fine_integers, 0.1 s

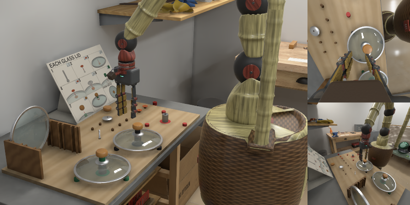R 492 9 152, -1 0 -100, -93 36 0, 45. Base. Camera -52 1391 772, 28 -89 -37, -95 -30 1
49173,950,15204,17795,-25808,3,4488,0,0,0

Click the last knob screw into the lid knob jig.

51131,961,15044,21162,-23226,8,2210,-5,-12,1
